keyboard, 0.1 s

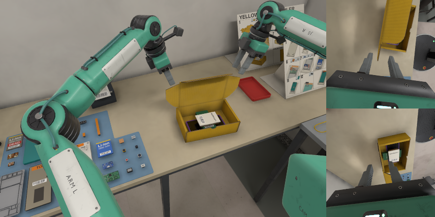R 280 464 688, -33 94 -11, 22 -4 -98, 40. L 9 454 621, 33 94 8, 23 0 -97, 40. Base. Camera 687, -2 70 71, 100 3 0

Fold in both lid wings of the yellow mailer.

R> d1 f7 s1 i1 x3 L> a1 f11 w1 e1 x3
